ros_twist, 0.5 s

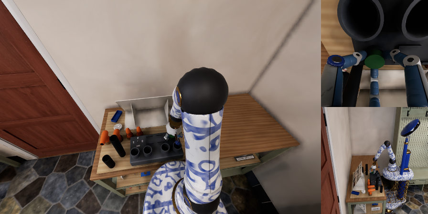R 392 1 103, 14 0 -99, 51 86 7, 37, tips 0 -26 146, 23 13 146, -23 13 146. Base. Camera 19 138 779, 68 -11 -73, -16 -99 0

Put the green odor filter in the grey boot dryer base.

twist: {linear: {x: 0.000, y: 0.000, z: 0.000}, angular: {x: 0.00, y: 0.00, z: 0.00}}
gripper: {position: 0.044}
thumb: {thumb_x: 0.000, thumb_y: -0.022, thumb_z: 0.004}
index: {index_x: 0.024, index_y: 0.014, index_z: 0.006}
middle: {middle_x: -0.021, middle_y: 0.013, middle_z: 0.005}
cmd_vel: {linear: {x: 0.000, y: 0.000}, angular: {z: 0.000}}
